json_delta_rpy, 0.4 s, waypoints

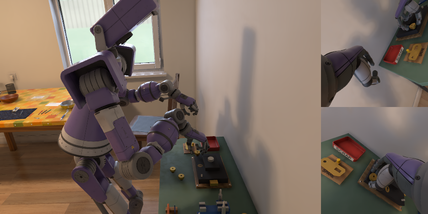R 406 -27 60, -1 1 -100, 100 5 -1, 31, tips 15 24 124, 24 70 125, 7 70 125, -10 40 66. L 418 238 125, 34 4 -94, -77 59 -25, 9, tips 17 -30 106, 18 -64 107, 6 -44 74, -10 -40 66. Base. Camera 266 -961 686, -2 92 -38, 100 -1 -6

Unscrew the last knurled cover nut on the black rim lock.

{"right": {"position": {"x": -0.1, "y": 1.4, "z": -0.5}, "rotation": {"roll": -0.5, "pitch": -0.3, "yaw": -48.0}, "grip": 0.22, "thumb": {"thumb_x": 0.0, "thumb_y": 4.0, "thumb_z": 0.0}, "index": {"index_x": 0.0, "index_y": -6.0, "index_z": 0.0}, "middle": {"middle_x": 0.0, "middle_y": -6.0, "middle_z": 0.0}, "ring": {"ring_x": 0.0, "ring_y": 0.3, "ring_z": -0.7}}, "left": {"position": {"x": 0.2, "y": 0.2, "z": -0.1}, "thumb": {"thumb_x": 0.0, "thumb_y": 0.2, "thumb_z": 0.1}, "index": {"index_x": -0.1, "index_y": -0.1, "index_z": 0.0}, "middle": {"middle_x": -0.1, "middle_y": -0.1, "middle_z": -0.3}, "ring": {"ring_x": 0.0, "ring_y": 0.1, "ring_z": 0.1}}}
